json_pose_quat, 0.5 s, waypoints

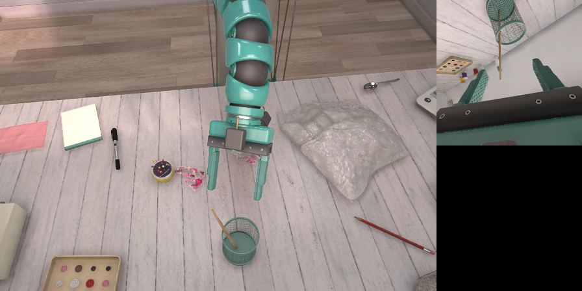R 889 -283 187, 69 -26 -68, 49 86 16, 80. Camera 1141 -350 690, -57 9 -81, 18 98 -2
{"arm": {"position": [0.889, -0.283, 0.187], "rotation": [0.400, 0.263, 0.877, -0.030], "gripper": 0.080}}

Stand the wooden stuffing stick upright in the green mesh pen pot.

{"arm": {"position": [0.860, -0.274, 0.233], "rotation": [0.401, 0.262, 0.877, -0.032], "gripper": 0.098}}
